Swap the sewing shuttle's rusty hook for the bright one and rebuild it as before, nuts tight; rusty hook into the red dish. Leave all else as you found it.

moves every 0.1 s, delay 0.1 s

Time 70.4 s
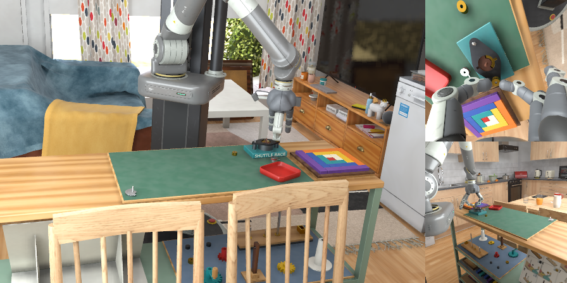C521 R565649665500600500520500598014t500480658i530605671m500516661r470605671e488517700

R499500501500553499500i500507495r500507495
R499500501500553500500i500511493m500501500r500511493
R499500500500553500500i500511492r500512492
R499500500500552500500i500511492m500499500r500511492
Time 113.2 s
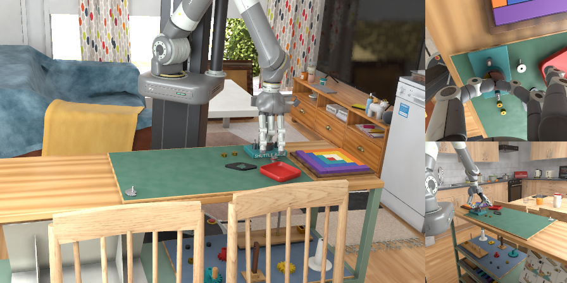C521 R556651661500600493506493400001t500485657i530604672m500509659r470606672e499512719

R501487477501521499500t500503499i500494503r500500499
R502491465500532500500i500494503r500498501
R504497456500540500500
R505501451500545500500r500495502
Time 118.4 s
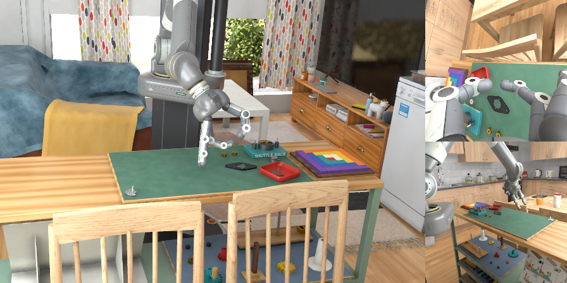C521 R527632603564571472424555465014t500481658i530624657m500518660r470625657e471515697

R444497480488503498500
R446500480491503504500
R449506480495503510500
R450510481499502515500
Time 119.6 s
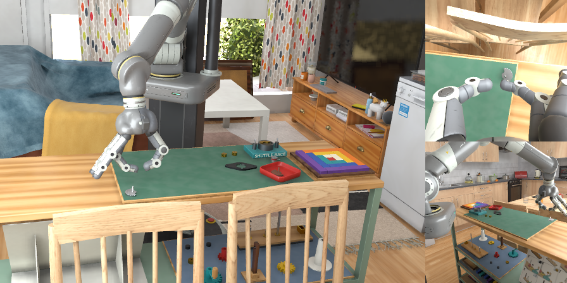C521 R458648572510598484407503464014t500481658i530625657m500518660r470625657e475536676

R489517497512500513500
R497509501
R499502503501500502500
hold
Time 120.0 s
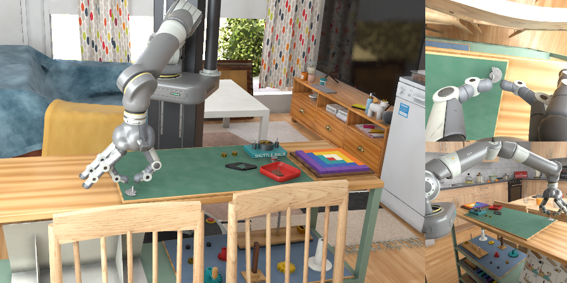C521 R453654570495600498407494464014t500481658i530625657m500518660r470625657e479552667

hold
hold
hold
hold
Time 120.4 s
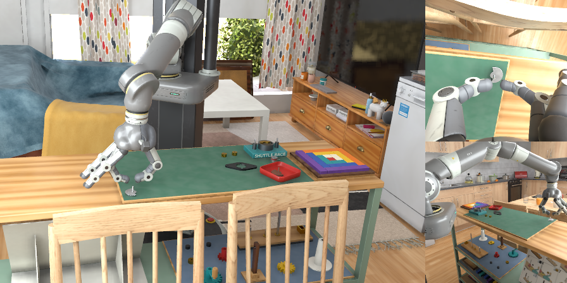C521 R454654571494600498407494463014t500481658i530625657m500518660r470625657e481552667

hold
hold
hold
R500500503
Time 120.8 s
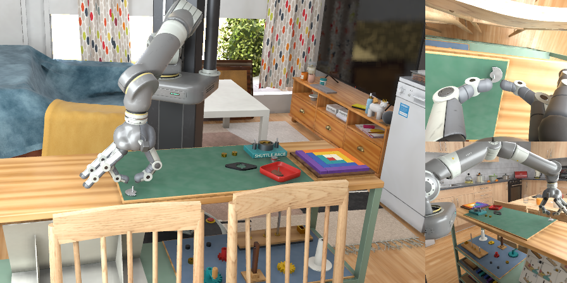C521 R453654571494600498407494463014t500481658i530625657m500518660r470625657e480553667

R501500504
hold
hold
hold
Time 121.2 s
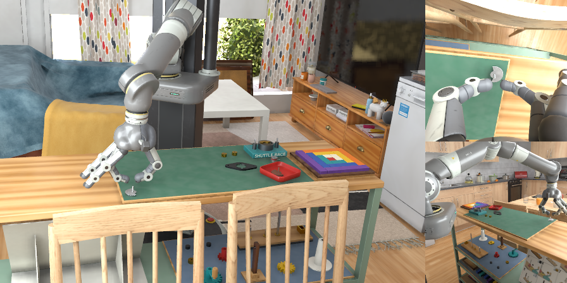C521 R453654571494600498407494463014t500481658i530625657m500518660r470625657e481552667

R500504502500501500500
R501508502
R501510502499501500500
R501510502499502500500
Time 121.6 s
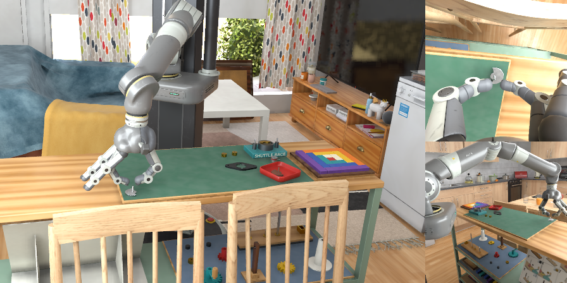C521 R454657571494600498407494464014t500481658i530625657m500518660r470625657e481553667

R500509502
R500508501
R500506502
R500503502
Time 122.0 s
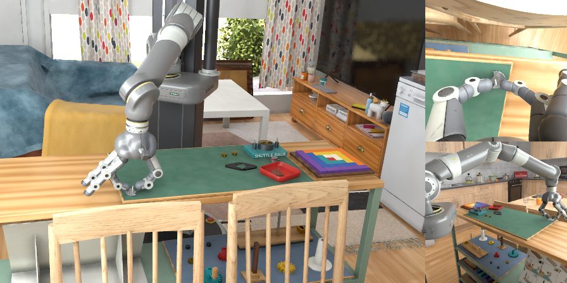C521 R454661571494600498406494466014t500481658i530625657m500518660r470625657e481555666

R500501502
hold
Rt500504500m500496500
Rt500505500m500495500
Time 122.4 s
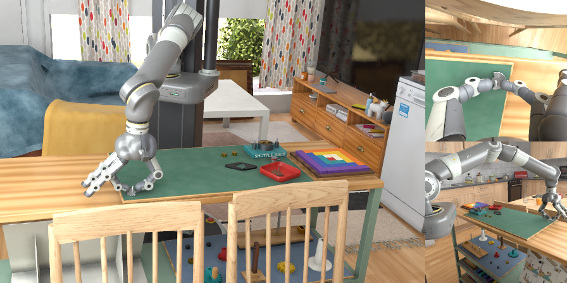C521 R454661571494600498406494466014t500481658i530625657m500518660r470625657e481555666

hold
Rt500504500m500495500
Rt500503500m500495500
Rt500503500m500495500
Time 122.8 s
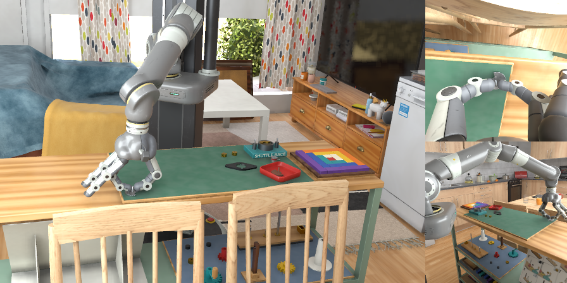C521 R454661571494600498406494466003t500486658i530625657m500512660r470625657e481555666

Rt500500499m500499499
Rt500501498i500496504m500497497r500497502
Rt500502498i500493506m500495497r500492506
Ri500493506r500492507
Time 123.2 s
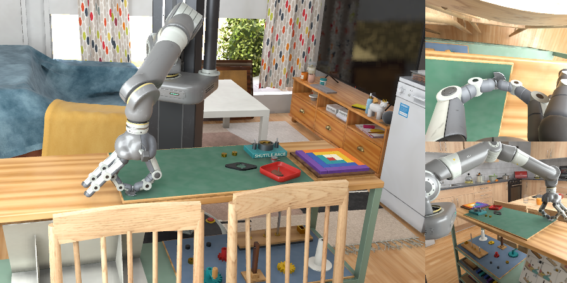C521 R454661571494600498406494466002t500486657i530623658m500511660r470622659e481555666

Rt500503499i500492506r500492506
Ri500492506r500492506
Ri500492506m500495498r500491506
Ri500492505
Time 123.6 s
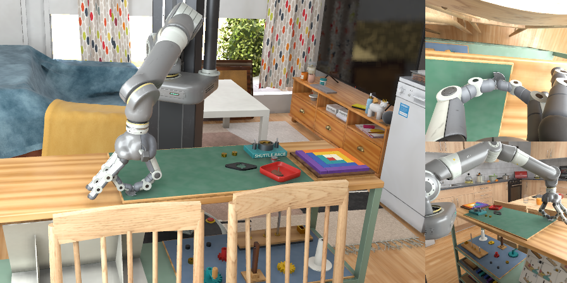C521 R454661571494600498406494466001t500486657i530614666m500510660r470609669e481555666

R500497503i500492505r500501499
R502493505500499500500i500492505
R511486511500495499500i500492505
R521480520500491499500
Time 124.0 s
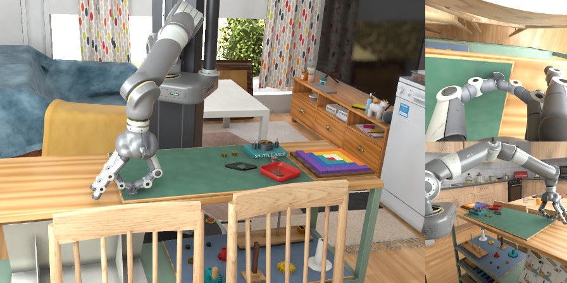C521 R455659572494600498407494464001t500486657i530604672m500510660r470603674e482554667

R531474530500486499500
R539472536501483499500
R543478539502482498500e514478521
R545486540502481498500
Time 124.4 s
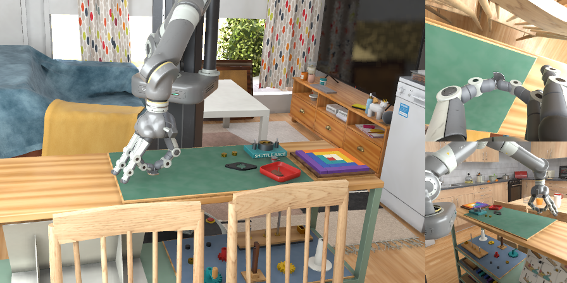C521 R469648585497600497417496445001t500486657i530600675m500510660r470602674e488539678

R544494540502480499500
R543498540502481499500
R542500539503481498500
R541500539503481498500
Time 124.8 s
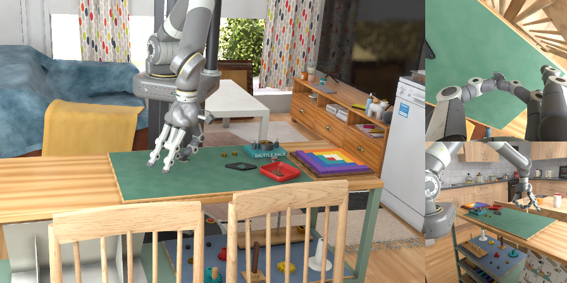C521 R490646603500600499437499423001t500486657i530600675m500510660r470602674e493527691

R539500538503481499500
R537500538503481499500
R537500538503481498500
R537500538502482498500
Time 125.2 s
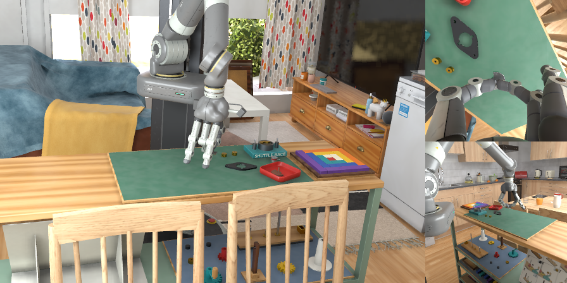C521 R510646620500600502463502407001t500486657i530600675m500510660r470602674e494520700

R536499538502482498500e520502513
R537499538503481499500
R543500539503481499500
R544501539503481500500
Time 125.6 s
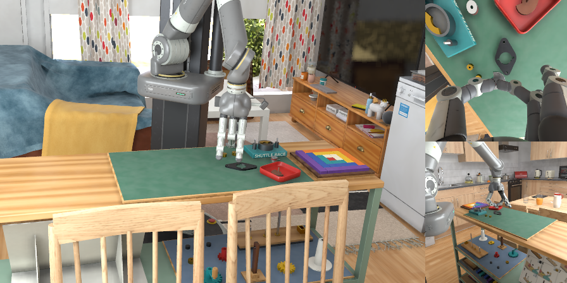C521 R525646635501600505487505401001t500486657i530600675m500510660r470602674e496515709

R544500539503481500500
R542500538502482500500
R537500534502483500500
R532501530502486500500
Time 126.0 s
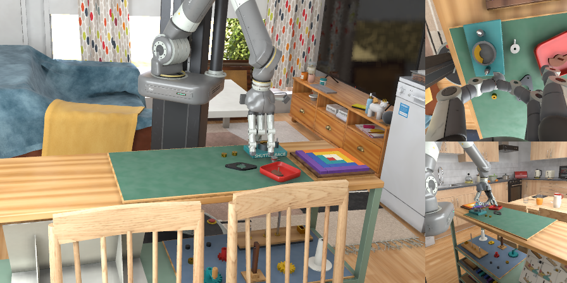C521 R546646654498600509519509402001t500486657i530600675m500510660r470602674e500514716

R522502521502490499500
R513502512501494499500
R504502505
R500503502500499500500
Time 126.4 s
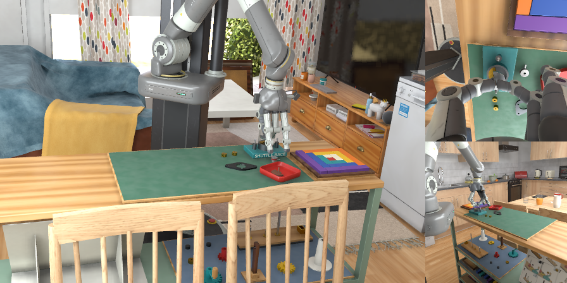C521 R556646662497599510532511406001t500486657i530600675m500510660r470602674e503514718

hold
hold
hold
R499501500
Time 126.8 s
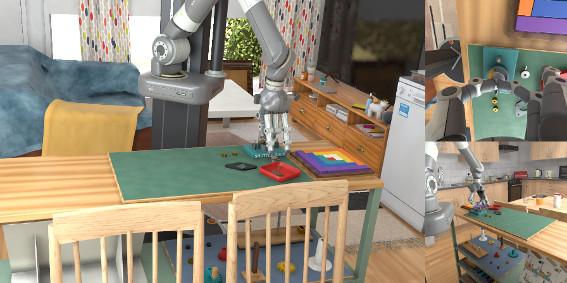C521 R556647662497599510533511406001t500486657i530600675m500510660r470602674e504515718

R499501500
R498502500
R498504499
R499507499
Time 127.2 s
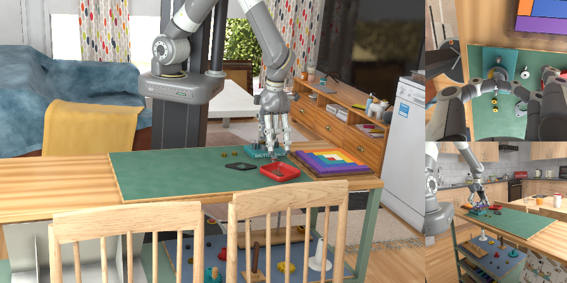C521 R556648662497599510533511406001t500486657i530600675m500510660r470602674e504515718

R499508500
R498507501
R498505500
R499503500
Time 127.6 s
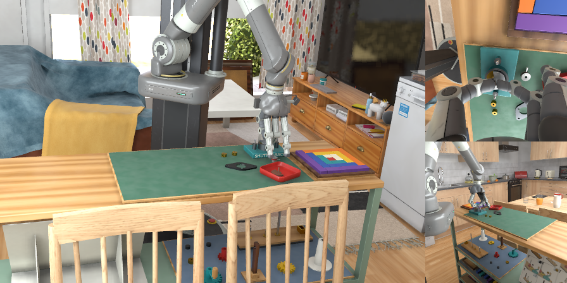C521 R556650662497599510533511406001t500486657i530600675m500510660r470602674e505516717

R499502499
R499501499
R499500499
R499500500498499500500
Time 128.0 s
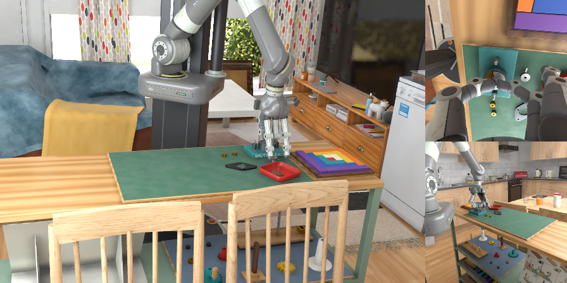C521 R556651661497599510533511406001t500486657i530600675m500510660r470602674e505517716

R498501501494499498500
R498502502491500497500e516506508
R498503502490500497500
R499503502492500497500
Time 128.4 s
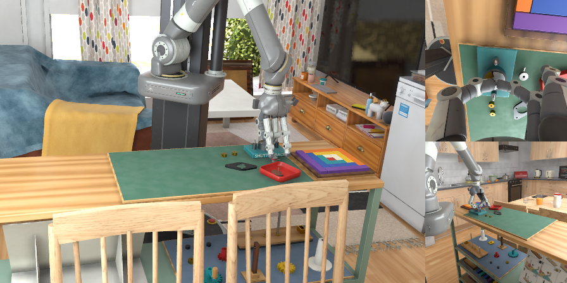C521 R556652661499600501533501406001t500486657i530600675m500510660r470602674e505515720

R498502501494500498500
R498501501
hold
R498502500
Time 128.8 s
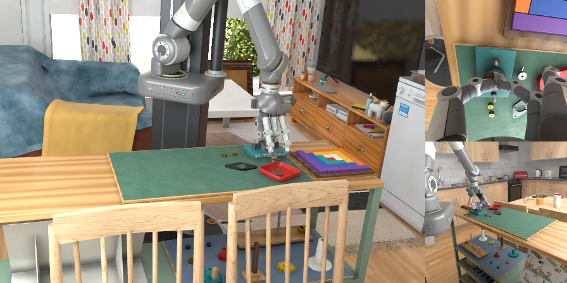C521 R556653662502600494533493406001t500486657i530600675m500510660r470602674e504513724

R498501500
hold
hold
hold
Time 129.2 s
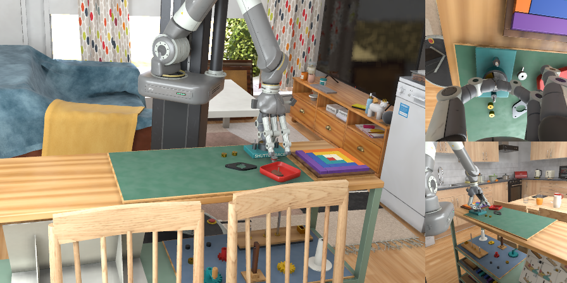C521 R556653662502600494533493406001t500486657i530600675m500510660r470602674e504513724

hold
Rt500502499m500497498r500503498
Rt500501500m500499500r500501500
Rt500498500m500501500
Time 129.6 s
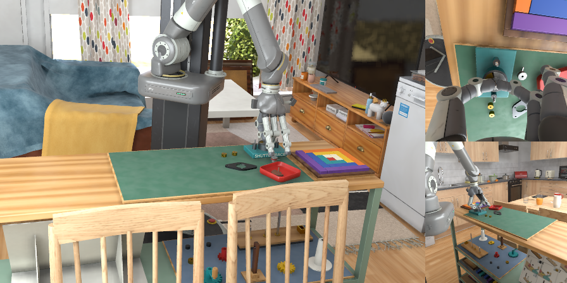C521 R556653662502600494533494406001t500486657i530600675m500510660r470602674e504513724

Rt500497500m500503500
Rt500497500
Ri500502499m500503500
Ri500510494r500509494
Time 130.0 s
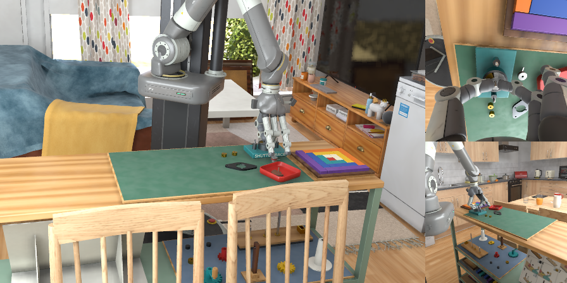C521 R556653662502600494533494406006t500484658i530600675m500513660r470603673e504513724

Ri500514491r500513491
Ri500514491m500501500r500515489
Ri500513490r500514489
R498498500i500512491r500510492
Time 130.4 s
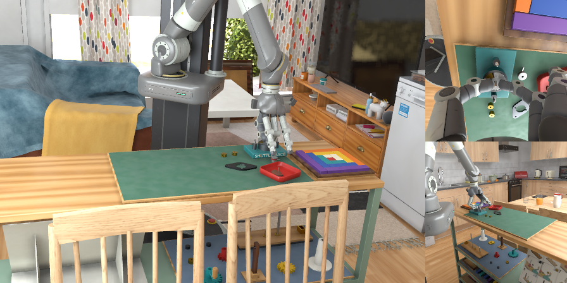C521 R556653662502600494533494406008t500483657i530614666m500515660r470616664e504513724

R498495500
R497490499500501500500t500492500i500506495m500508500r500503497
R496483496t500484501m500517500
R489482487500503500500t500478505m500522505r500501499
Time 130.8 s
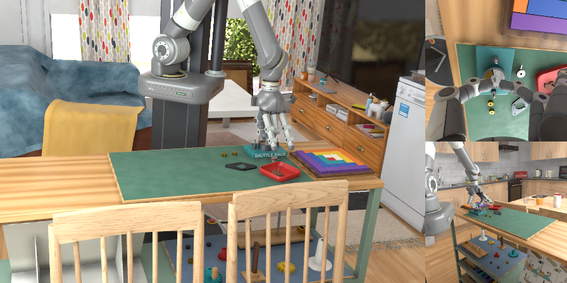C521 R555650661502600494533494406011t500482657i530623658m500516660r470624658e503512724

R479487472501507500500r500504496
R470499460503510500500
R465514453503511500500m500503501r500504496
R465522454503511500500
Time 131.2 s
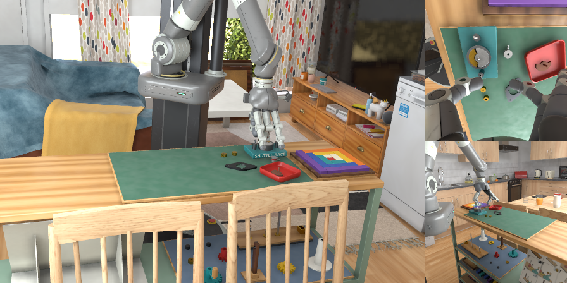C521 R546646647501600496522496402052t500462662i530624657m500537665r470622659e500512720

R469522458503511500500
R474517467501509500500
R482512479500505500500
R490507490500502500500e518521487
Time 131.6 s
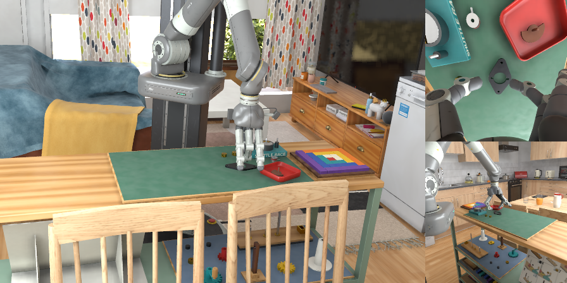C521 R535654631500600500508500400054t500460663i530624657m500537665r470622659e501520705

R496504497
R499503500
hold
hold
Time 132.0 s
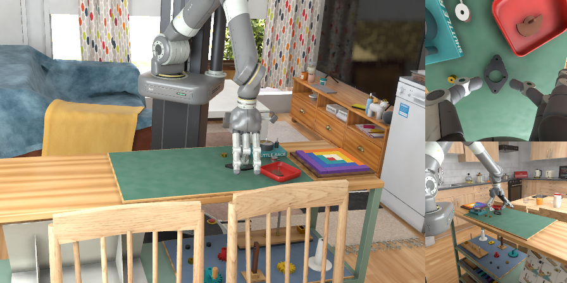C521 R533656628500600500506500400054t500460663i530624657m500537665r470622659e502523703

hold
hold
hold
R499500500
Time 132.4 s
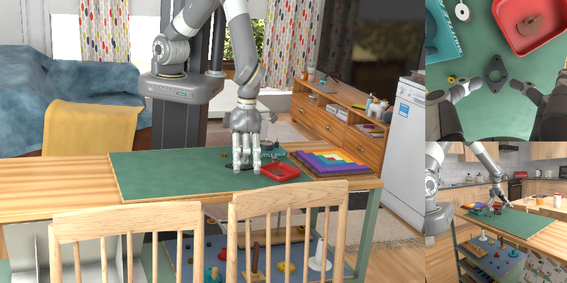C521 R533656628500600500506500400054t500460663i530624657m500537665r470622659e502523703

hold
R499501500
R498501500
hold
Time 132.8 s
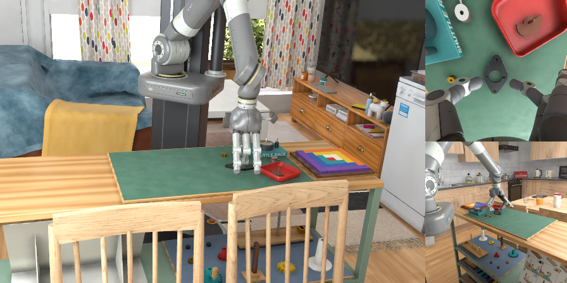C521 R533656628500600500507500400054t500460663i530624657m500537665r470622659e502523703

hold
R499504501
R499507501
R498509500
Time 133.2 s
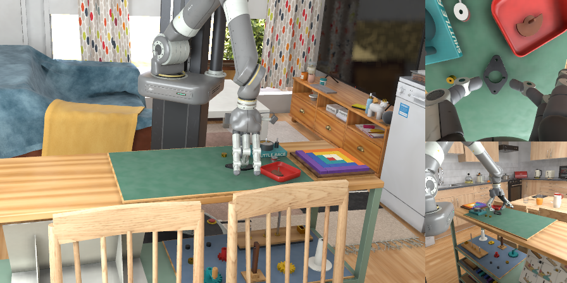C521 R533657628500600500506500400054t500460663i530624657m500537665r470622659e502523702

R498510500
R499509501
R499508501
R499505500
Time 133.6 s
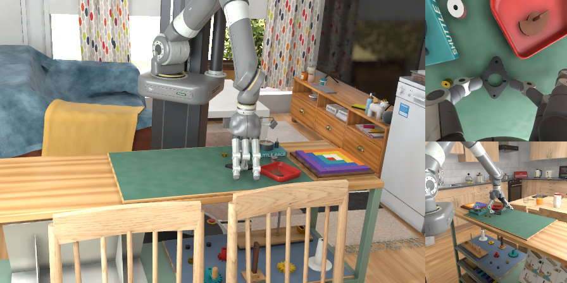C521 R533661628500600500507500400054t500460663i530624657m500537665r470622659e503525701

R498503500
hold
hold
Rt500503498m500496496r500503498
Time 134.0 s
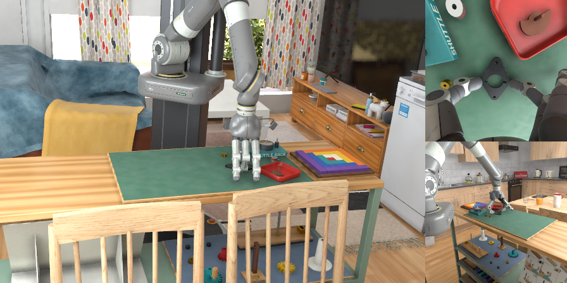C521 R533662628500600500507500400054t500460662i530624657m500537665r470622659e503525700

Rt500506496
Rm500496496
Rt500502499m500501500
Rt500501501i500499501m500496499r500498501
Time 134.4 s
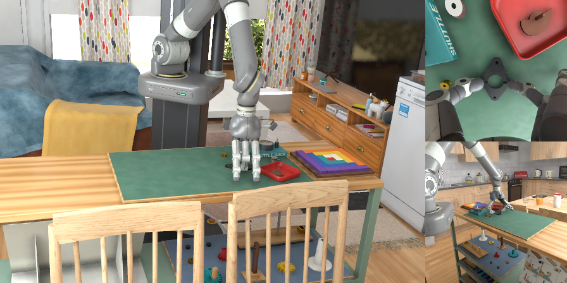C521 R533662628500600500506500400047t500463659i530624657m500534661r470624657e503525700

Ri500497502m500495499r500496504
Rt500502501i500497503m500495498r500495505
Rt500503499i500497503r500495504
Ri500495504m500495497r500497502
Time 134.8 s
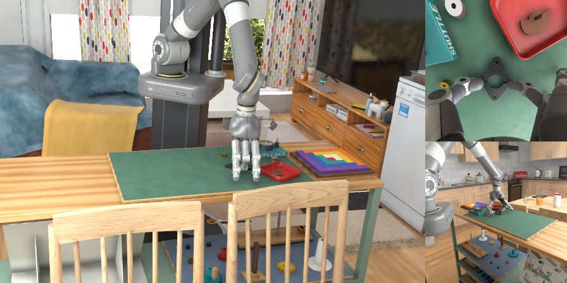C521 R533662628500600500506500400048t500463660i530622660m500534661r470621660e503525700

Ri500497502m500494497
R499500500t500504499m500493497r500497502
Rt500506497i500502498m500491497r500495504
hold
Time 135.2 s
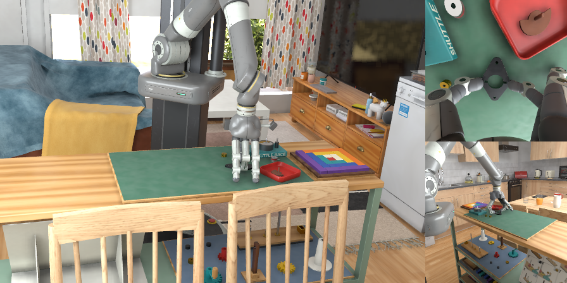C521 R533662628500600500506500400048t500462660i530615665m500534660r470617663e503525700

Rt500507497i500503498m500490497r500496503
Rm500489496r500496502
hold
R498498501t500508496i500501499m500487495r500496502
